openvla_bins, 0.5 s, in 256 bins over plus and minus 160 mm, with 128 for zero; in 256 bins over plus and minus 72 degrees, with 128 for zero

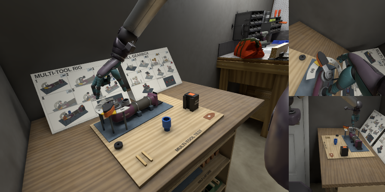R -138 -16 582, 12 91 40, -91 26 -32, 96, tips 16 -11 123, 23 105 125, 6 102 125, -10 40 66, -22 39 59. Base. Camera 373, -12 -91 -40

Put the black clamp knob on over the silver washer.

131 134 112 129 140 133 208 128 139 129 128 118 129 128 119 128 128 128 128 128 128 128 128 128 128
